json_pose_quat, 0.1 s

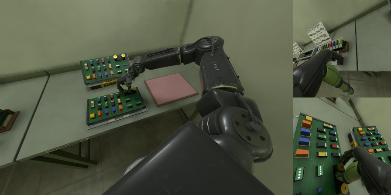R 523 -196 53, -1 0 -100, 78 63 -1, 27, tips 15 24 124, 24 67 125, 6 66 125, -10 40 66, -21 40 59. L 437 380 263, -1 0 -100, -98 -20 1, 96, tips 15 12 123, 21 -106 124, 4 -106 125, -13 -107 122, -28 -104 102. Base. Head -36 51. Camera 84 -45 522, 51 -38 -77, -59 -80 0
{"right": {"position": [0.523, -0.196, 0.053], "rotation": [0.006, -0.429, -0.903, 0.003], "gripper": 0.027, "thumb": [0.015, 0.024, 0.124], "index": [0.024, 0.067, 0.125], "middle": [0.006, 0.066, 0.125], "ring": [-0.010, 0.040, 0.066], "little": [-0.021, 0.040, 0.059]}, "left": {"position": [0.437, 0.380, 0.263], "rotation": [0.004, 0.774, -0.633, -0.001], "gripper": 0.096, "thumb": [0.015, 0.012, 0.123], "index": [0.021, -0.106, 0.124], "middle": [0.004, -0.106, 0.125], "ring": [-0.013, -0.107, 0.122], "little": [-0.028, -0.104, 0.102]}, "base": [0.000, 0.000, 0.000], "head": [-0.637, 0.884]}

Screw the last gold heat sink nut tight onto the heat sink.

{"right": {"position": [0.522, -0.196, 0.053], "gripper": 0.020, "thumb": [0.015, 0.028, 0.124], "index": [0.024, 0.062, 0.125], "middle": [0.006, 0.063, 0.125], "ring": [-0.010, 0.040, 0.067], "little": [-0.022, 0.039, 0.058]}}
